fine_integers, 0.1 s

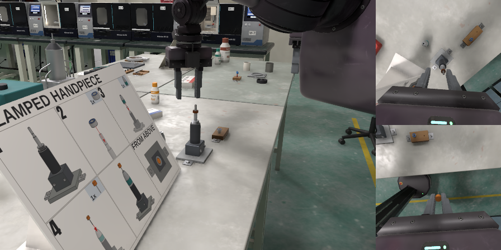R 384 -237 217, -1 0 -100, 56 -83 0, 14. L 464 100 174, 1 0 -100, -36 -93 0, 40. Base. Camera -209 601 395, 75 -56 -34, -60 -80 1
38397,-23682,21740,-30038,-9134,102,1449,46430,9971,17393,-30868,5674,-116,3958,0,0,0

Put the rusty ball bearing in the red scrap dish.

38359,-23727,21748,-30034,-9134,98,0,44586,9002,16213,-30854,5671,14,2958,-14,-6,0
